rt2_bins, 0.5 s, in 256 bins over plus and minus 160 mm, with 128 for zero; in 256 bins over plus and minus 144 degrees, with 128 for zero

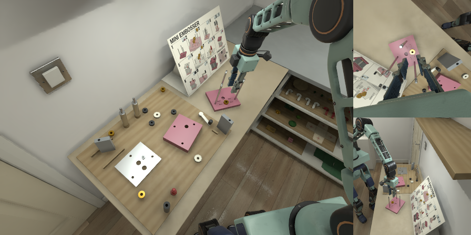R 608 -34 139, 0 -1 -100, -100 -3 0, 31. Base. Camera 84 346 743, 54 -14 -83, -18 -98 4

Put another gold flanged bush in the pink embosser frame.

0 128 128 152 128 128 128 198 128 128 128
